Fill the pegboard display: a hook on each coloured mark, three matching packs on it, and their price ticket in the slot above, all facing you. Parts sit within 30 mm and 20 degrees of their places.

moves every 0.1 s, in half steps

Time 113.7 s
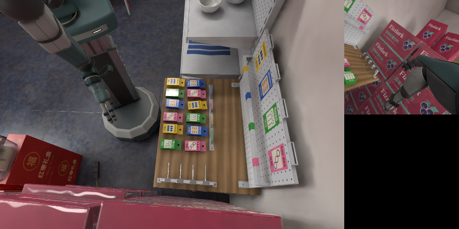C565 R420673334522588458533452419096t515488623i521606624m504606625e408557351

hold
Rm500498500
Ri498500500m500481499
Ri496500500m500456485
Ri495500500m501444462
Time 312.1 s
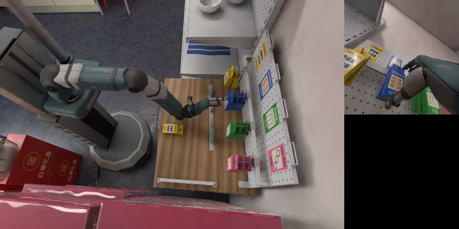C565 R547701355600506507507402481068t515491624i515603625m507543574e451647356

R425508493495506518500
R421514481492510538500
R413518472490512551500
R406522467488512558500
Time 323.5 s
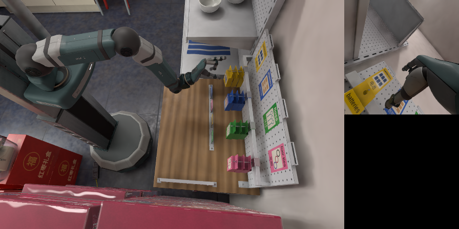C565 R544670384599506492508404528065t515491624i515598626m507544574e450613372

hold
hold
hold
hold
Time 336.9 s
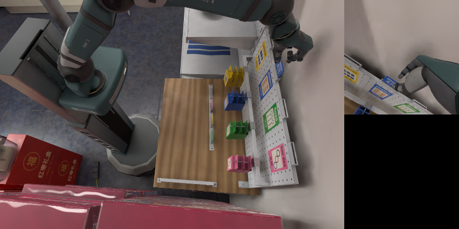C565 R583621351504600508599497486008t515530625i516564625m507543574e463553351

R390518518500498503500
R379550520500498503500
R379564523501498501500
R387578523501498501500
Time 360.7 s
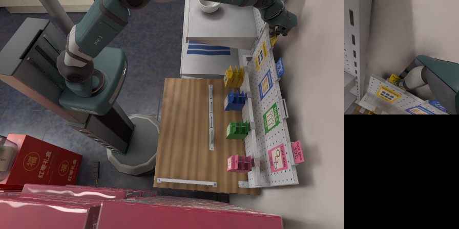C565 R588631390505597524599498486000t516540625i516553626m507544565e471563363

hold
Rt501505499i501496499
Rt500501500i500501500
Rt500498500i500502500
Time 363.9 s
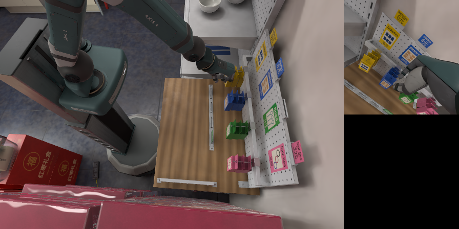C565 R538659355504600504600497493009t516530625i515564625m506543574e446542353

R484622425489502502500
R488624426489502502500
R490624425489502502500
R491624423489500502500
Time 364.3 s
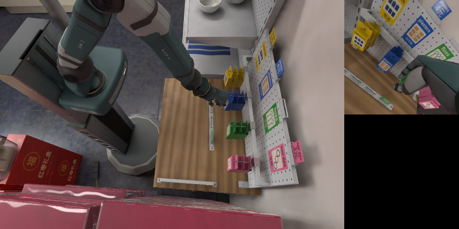C565 R535684340502600496600498493009t516530625i515564625m506543574e462553347

R491624423489500502500
R492622428489502502500
R495620431490502501500
R503614439491500503500
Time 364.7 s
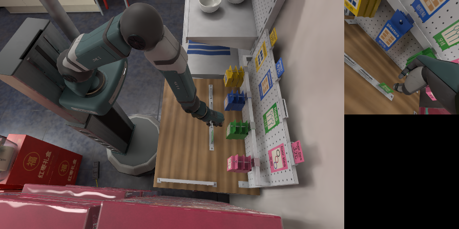C565 R534710326499599489600500492009t516530625i515564625m506543574e477571337

R514604451493500501500
R517580468
R509550483497500500500
R504522493
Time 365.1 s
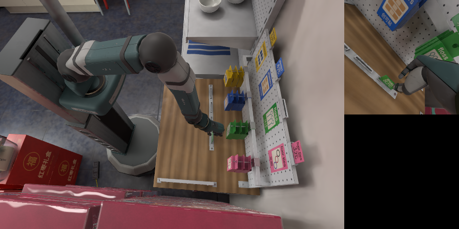C565 R537724320499599486600500492009t516530625i515564625m506543574e483586332

hold
hold
R500500500
hold
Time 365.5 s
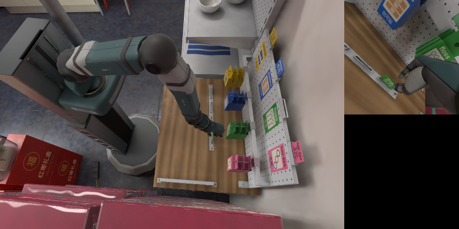C565 R537725320499599486600500492009t516530625i515564625m506543574e484587332

hold
hold
hold
hold
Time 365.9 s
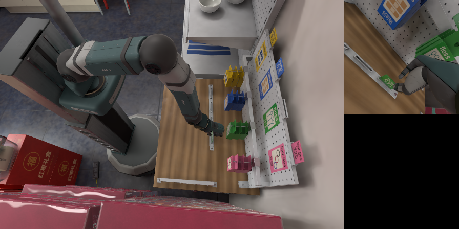C565 R537725320499599486600500492009t516530625i515564625m506543574e484588332

hold
hold
R500516500t500506500i501496500
R500530500
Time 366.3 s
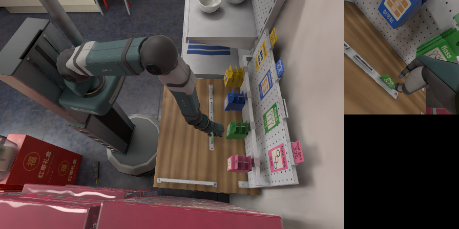C565 R537727320499599486600500492006t516532625i516562625m506543574e484588332

R500538500i501495500
R500532500t499505500i500495500
R499524501t499505500i500496500
R499514501t499505500i500495500
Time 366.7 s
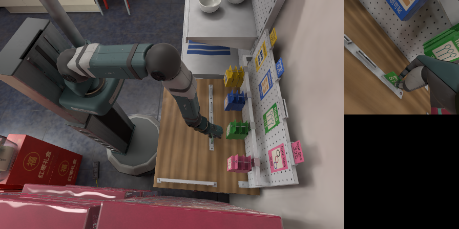C565 R537733320499599486600500492000t515538625i516557625m506544574e486594332

R500506500t500505500i500495500
R501502499t500504500i500495500
Rt501504499i501497499
R500502500t501508497i501493497m500500497
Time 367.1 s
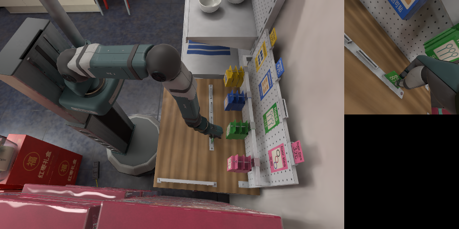C565 R537733320499599486600500492000t515540625i516554626m506544574e486595332

Ri501493497
Ri501496498m500500497
Ri501497498m500500497
R499500501i501498498m500500497
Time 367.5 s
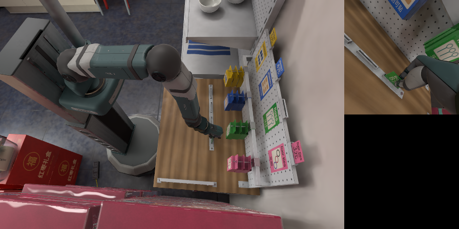C565 R537733320499599486600500492000t515539625i517552626m506544571e486595332

R500490506
R501482513501500499500t501509497i501496497m500500497
R502478517503500500500
R499484517503500500500t501505498i501493497m500500497
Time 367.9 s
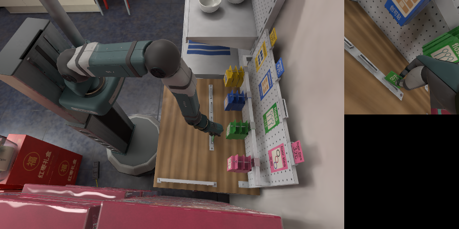C565 R537730323499599488600500492000t515542624i517556625m506544567e486593333

R501488513
R501488507
R501478504m500501498
R499464501
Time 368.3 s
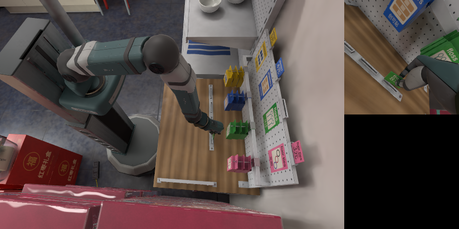C565 R537726324499599488600500493000t515541624i517555625m507544565e485590334

R489432500
R480404499500502500500
R482378498501504499500
R489366494
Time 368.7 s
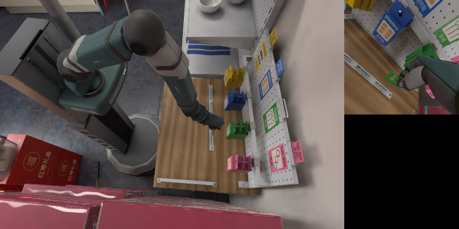C565 R534706324500599489600499491000t515541624i517555625m507545564e478573335

R496360493501504499500
R502362493
R504360493501504499500
R506360492
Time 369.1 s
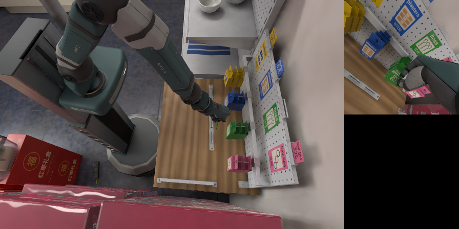C565 R534677323501599489599497489000t515541624i517555625m507545564e461553339

R507362490501504499500
R513362491
R526364489501502499500
R541368489500502497500
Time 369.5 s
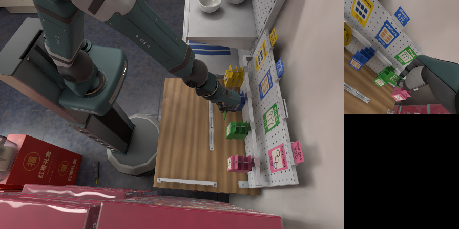C565 R538649321502599490599496487000t515541624i517555625m507545564e444541343

R561380486
R580390486501500499500
R601408485501500499500
R614426484502500496500
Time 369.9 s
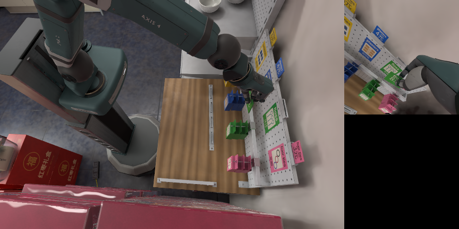C565 R553629318503600491599495486000t515541624i517555625m507545564e444541343

R622438484
R621446485
R597472489500500497500
R568502494
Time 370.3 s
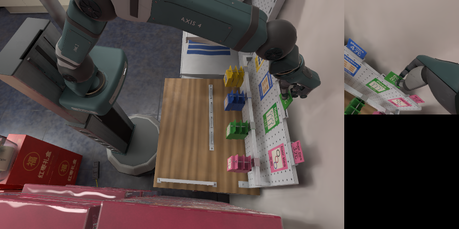C565 R577619315504600492599495486000t515541624i517555625m507545564e460552340

R538516497
R518516499
R507510499
hold
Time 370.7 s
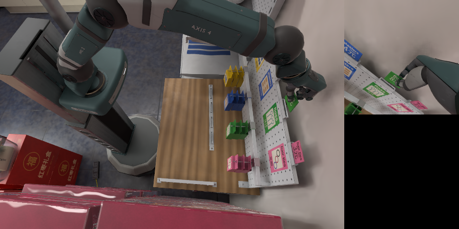C565 R581622315505600492599494487000t515541624i517555625m507545564e464556339

R500498500499500499500
hold
hold
R500500500500500500500
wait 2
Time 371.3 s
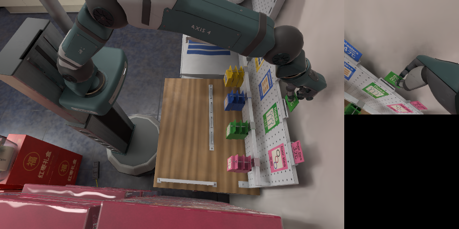C565 R581622315506599491599493487000t515541624i517555625m507545564e464556339

hold
R499506499501502501500
R499510499503504503500
R499512499504504502500
R500512497504504502500
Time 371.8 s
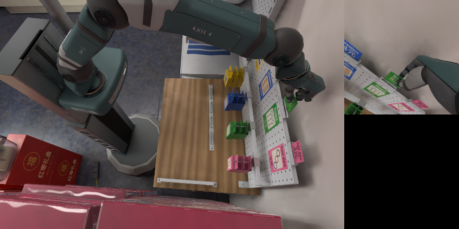C565 R581623315504600493599495485000t515541624i517555625m507545564e465556339

R501514499
R504514499
R507514499
R507514499
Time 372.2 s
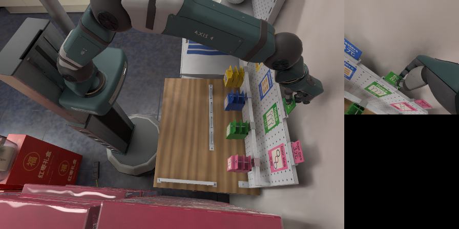C565 R582626314504600494599495484000t515541624i517555625m507545564e466558338

R506512500
R503512503
R500514503
R497516500
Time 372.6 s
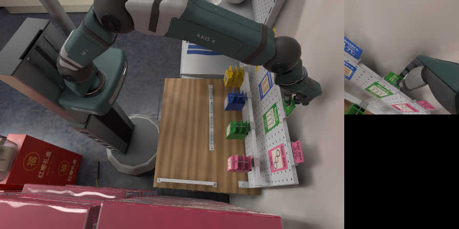C565 R582629315504600494599495484000t515541624i517555625m507545564e467559338

R497514494
R497512491t502506498i500494498
R500510494
R500504497
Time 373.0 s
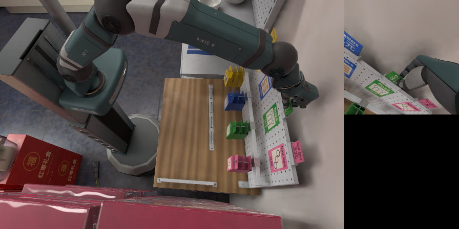C565 R582631314504600494599495483000t515541624i516555625m507545564e467559338

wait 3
Rt501503499i501497499
Rt499500500i500499500
Rt500498500i500502500
Rt500496500i499504500
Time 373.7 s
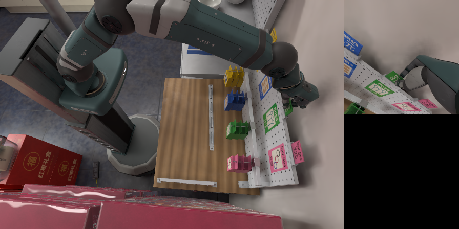C565 R582631314504600494599495484000t515540624i516556625m507545564e467559338

Rt500488500i499511500m500500502
R500500500500500500500t500475500i499524500m500498504
Ri499520500m500499503
Rm500498505
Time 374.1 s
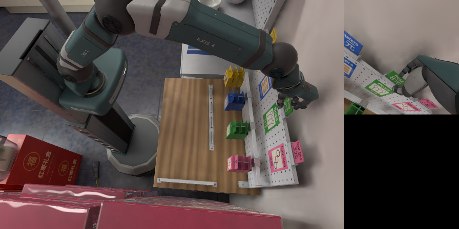C565 R582632314504600494599495483024t515520625i515575625m507543567e467559338

Ri500504500m500500506
Rm500500506
hold
hold
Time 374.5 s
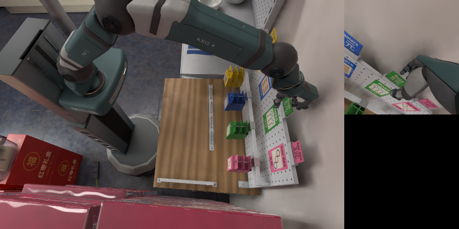C565 R582632314504600494599495483032t515514624i515579625m507543573e467559338

hold
hold
R500494500
R500482500
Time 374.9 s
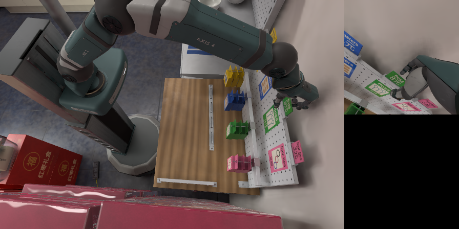C565 R582631314504600494599495483033t515514624i515579625m507543574e467559338

R500468500
R500454500
R483450502
R452454504
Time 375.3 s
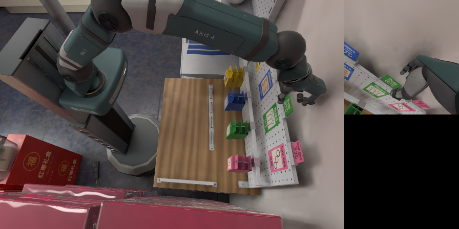C565 R581623314504600494599495484032t515514624i515579625m507543574e465557338

R419466510500502500500
R395480516
R386492519501502501500
R388496518
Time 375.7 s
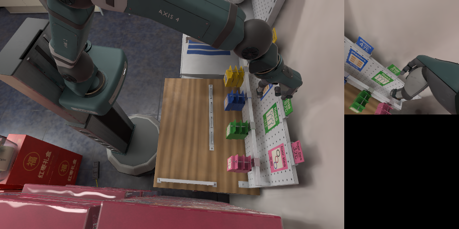C565 R562618317504600494598495482032t515514624i515579625m507543574e448544342

R402496515500502503500
R423498512
R450500508
R477500502
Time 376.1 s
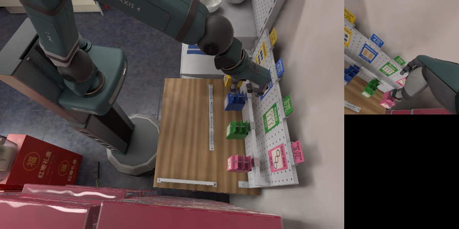C565 R546618319504600494598495482032t515514624i515579625m507543574e434537345

hold
hold
hold
hold
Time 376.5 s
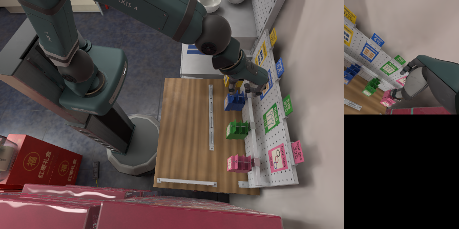C565 R545618319503600494598496482032t515514624i515579625m507543574e434537345

hold
hold
hold
hold
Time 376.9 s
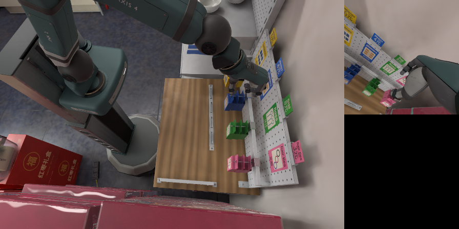C565 R545618319503600494598496482032t515514624i515579625m507543574e434537345

hold
hold
hold
hold
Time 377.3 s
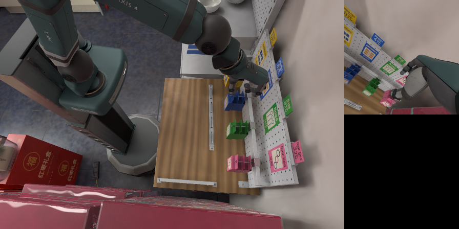C565 R545618319503600494598496482032t515514624i515579625m507543574e434537345

done
